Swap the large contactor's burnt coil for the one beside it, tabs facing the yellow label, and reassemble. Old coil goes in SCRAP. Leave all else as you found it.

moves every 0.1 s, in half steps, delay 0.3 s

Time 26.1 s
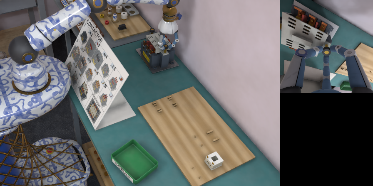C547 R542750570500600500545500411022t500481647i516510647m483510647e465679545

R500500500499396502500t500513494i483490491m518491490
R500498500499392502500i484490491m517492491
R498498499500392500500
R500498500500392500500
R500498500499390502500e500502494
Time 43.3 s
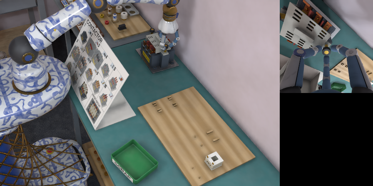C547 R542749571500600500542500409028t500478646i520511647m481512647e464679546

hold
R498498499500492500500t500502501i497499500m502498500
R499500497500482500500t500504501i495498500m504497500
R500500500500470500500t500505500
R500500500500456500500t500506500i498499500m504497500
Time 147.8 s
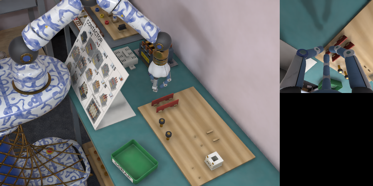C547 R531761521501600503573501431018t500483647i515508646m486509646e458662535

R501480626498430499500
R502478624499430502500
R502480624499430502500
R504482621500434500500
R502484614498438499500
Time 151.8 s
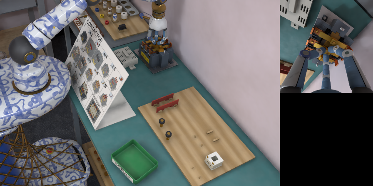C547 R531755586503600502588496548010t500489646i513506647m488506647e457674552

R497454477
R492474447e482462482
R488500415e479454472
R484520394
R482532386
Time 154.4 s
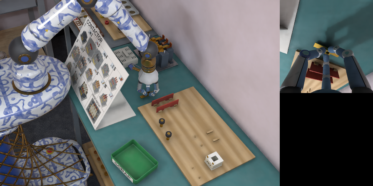C547 R522779520503600501588497548010t500489646i512507647m488507647e461661525

R500506500
R500504500
R500500500
hold
hold
hold
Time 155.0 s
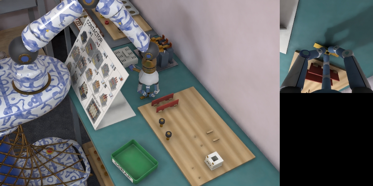C547 R521780520503600501588497548011t500489646i513507647m487507647e461661526

hold
hold
Rt500504498i488496494m512497494
Rt500501500i496499499m504499499
Rt500499500i501500500m499500500
Rt500498500i501501500m499501500
Ri501501499m499501499
Rt500497500i502501500m498501500
Rt500492501i505503500m495503500
Rt500490501i504503500m496503500
Rt500491501i502502500
Rt500492501m499501500
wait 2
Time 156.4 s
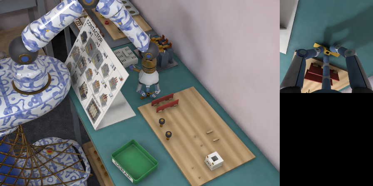C547 R522780520502600501588497548024t500481646i518510647m482510647e461661526

R500500500t500497502
R500494500t500498502
R501482503t500499502
R502460510t500502500
R504442526t500504499
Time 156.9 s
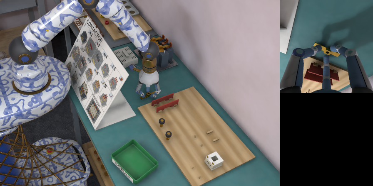C547 R522779520502600501588498548029t500475647i518510647m482511647e461661526

R508436553
R513438579
R517442598499500502500
R517446609
R519452616501498503500
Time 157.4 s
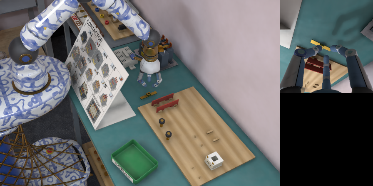C547 R523766530503600501588497548026t500479647i518510647m482511647e455656530

R520458619
R520466619
R519474621
R518484618500498500500
R516490606
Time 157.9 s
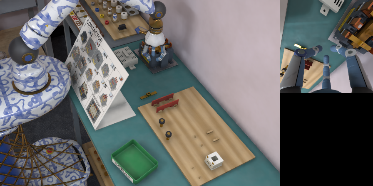C547 R528753561501600500587499549026t500479647i518510647m482511647e454661542

R514496582
R508498553502500501500
R504500526
hold
hold
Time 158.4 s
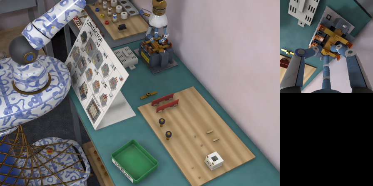C547 R531750585500600500587500550026t500479647i518510647m482511647e458675551

hold
hold
hold
R503498499
hold
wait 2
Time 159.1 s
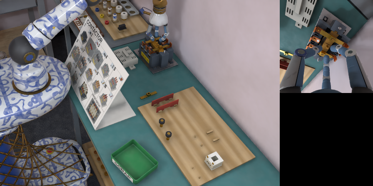C547 R531750586500600500587500550026t500479647i518510647m482511647e459676551

R498504499t500504500i497498500m504498500
R498508499t500505500i495497500m505497500
R500510500t500505500
R500510500t500504498i494497497m505497497
R500510500t500502500i498499500m501499500
R500510500498500499500
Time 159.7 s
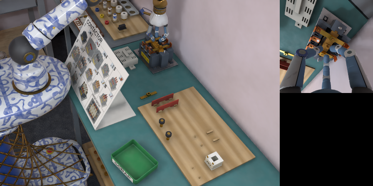C547 R531751586500600500587500550019t500483647i515509647m485509647e459676552

R500514500m499500501
R500518500
R498518499
R498516499
R500510500
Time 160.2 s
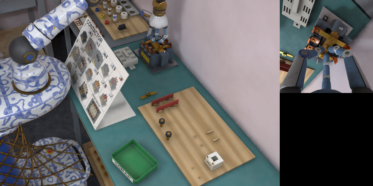C547 R532755586500600500587500550014t500485647i513507647m487508647e459677552

hold
hold
hold
Rt500505500i495497500m505498500
hold
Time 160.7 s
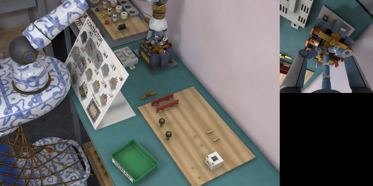C547 R531758586500600500587500550014t500485647i513507647m487507647e459678553

Rt500506500i495497500m505497500
Rt500506500i499499500
Rt500506500i499500499m501500499
Rt500504497i491496495m508496495
Rt500507495i484492491m514492492
Rt500511492i480489487m518490488
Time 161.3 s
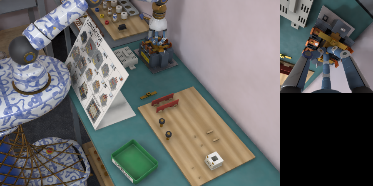C547 R531758586500600500587500550004t500493648i510505648m490506648e459678553

Ri482490488m518491489
Rt500510494i482491489m518492489
R500492500502502496500
R498482499506502492500m518493489
R497464497506500492500i482492488
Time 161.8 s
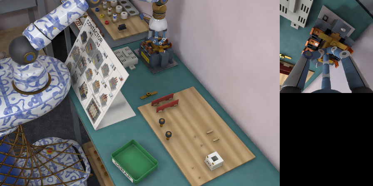C547 R532758586500600500587500550000t500494645i508503647m491504646e459678553

R497448497
R493444486
R481448462
R468462432e461434473
R456478408
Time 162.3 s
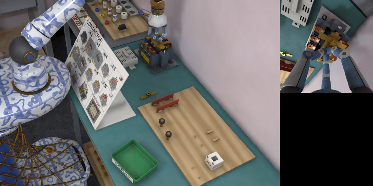C547 R531748585505600503587494549000t500494645i508503647m491504646e455669550

R451490395
R448496387499502502500
R448506391
R451516399
R463530424i481493488m519494489
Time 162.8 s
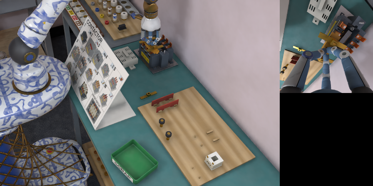C547 R520743561505600503587494549000t500494645i508503647m491504646e444651539

R476546453
R490560478
R497570492
R501572498
R501574498
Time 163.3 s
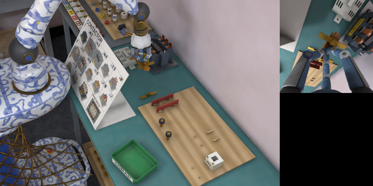C547 R512753544505600503587495549000t500494645i508504647m492504646e442646533

R500568500
R500554500
R498534499
R498516499
hold
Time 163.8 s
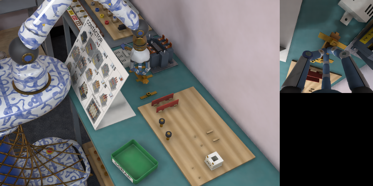C547 R512772544504600502587495548000t500495645i508504647m492504646e450654535

Rt500509495i481494488m519494489
hold
R500498500503500499500
R501502498506500496500
R499504497506500496500
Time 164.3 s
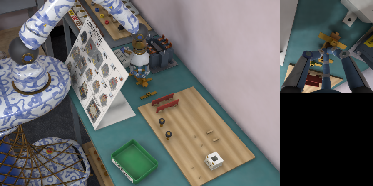C547 R512774544504600503587495548000t500495645i508504647m492504646e451655535

R499504497504500500500
R500504500
R500506500
R500506500
R498502499
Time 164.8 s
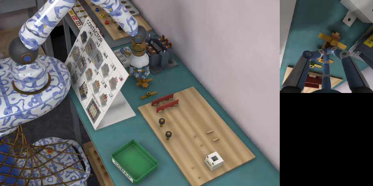C547 R512775543506600506587492548000t500495645i508504647m492504646e452654533

Rt500508496
R500500500
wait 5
Rt500504497i489497494m511497494
Rt500501500i499500500m501500500
Rt500499500i501500500m499500500
Rt500498500i501501500m499501500
R500502500i501501499m499501499
Rt500497500i502501500m498501500
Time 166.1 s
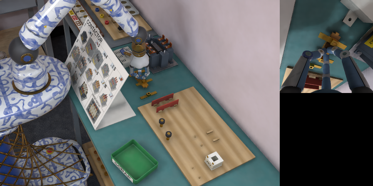C547 R512776543506600507587492548003t500493646i510505647m490505647e452655533

Rt500493501i505503500m495503500
Rt500493501i504503500
Ri502502500m498502500
Rt500498500
Rt500499500i501501500m498501501
hold
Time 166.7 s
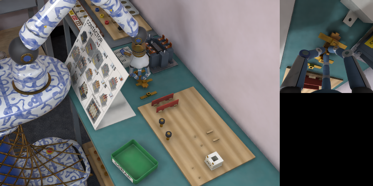C547 R512776543506600507587492548013t500486647i513507646m487507646e452655533

R500496500m498501501
R500490500i502501500
R500476500i501500500
R500454500m501500500
R501438503498494499500
R504432510498480499500i499500500
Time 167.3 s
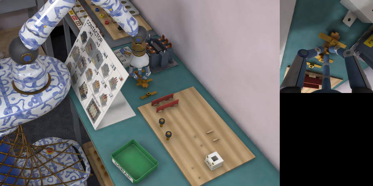C547 R512773544506600506587492548017t500484647i514509646m485509647e451653533

R509438521496460498500
R514452530494436498500
R518466536494422498500
R519476538495416496500
R519484538495416496500
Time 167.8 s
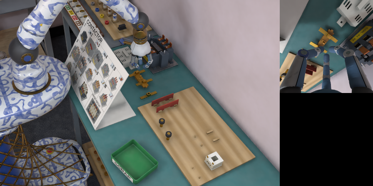C547 R513758547506600506570492571016t500484647i514508646m486508647e445648531

R516486539495416496500
R518488540493416497500
R516490539493416497500
R516492539495416496500
R519492538497416497500
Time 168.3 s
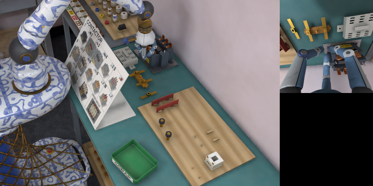C547 R518753558506600505499495600016t500484647i514508646m486508647e449650530

R519496538494416498500
R518498540494416498500e520522510
R516498539495416496500
R516498539495414496500
R519498538494414498500
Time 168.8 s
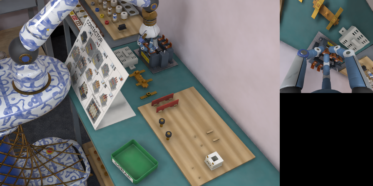C547 R523751568505600504429501571016t500484647i514508646m486508647e454656531

R518500540494416498500
R516500539494416498500
R517500537494416498500
R516500535496422498500
R514500530497434497500
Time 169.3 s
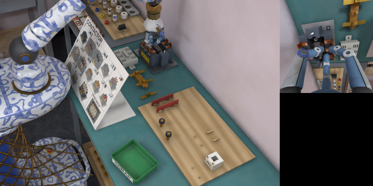C547 R527751578505600503400505499016t500484647i514508646m486508647e461663533

R509500521499454497500
R504500510500478500500
R501500503500494500500
hold
hold
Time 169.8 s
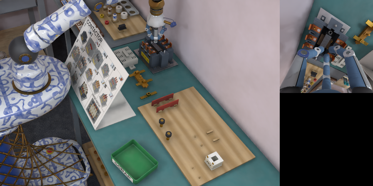C547 R530751585505600503413505451016t500484647i514508646m486508647e464670535

hold
R500514500t500498500i502501500m498501500
R500528500t500495500i505502500m495502500
R500540500t500495500
R500542500
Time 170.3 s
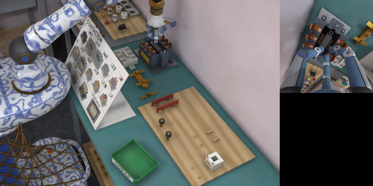C547 R530752585505600503413506451016t500484647i514508646m486509647e464670535

R500534500
R500524500
R501514498
R501510498
R500506500
